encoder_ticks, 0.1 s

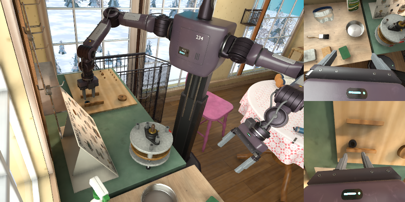R joints 94 72 -122 89 -62 2 35, 432 -455 83, 0 0 -100, -96 29 0, 43. L joints 131 93 -131 106 -59 13 67, 492 392 259, 44 -36 -83, -64 -77 0, 110. Torso joints 864. Base. Camera 1116 415 836, -70 -43 -57, -59 80 11
3121,2862,657,3061,1343,2066,2442,43,3543,3106,556,3253,1374,2190,2809,110,864,0,0,2048

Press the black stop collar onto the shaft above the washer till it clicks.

3109,2870,657,3025,1353,2074,2423,43,3543,3106,556,3253,1374,2191,2808,110,864,0,0,2048
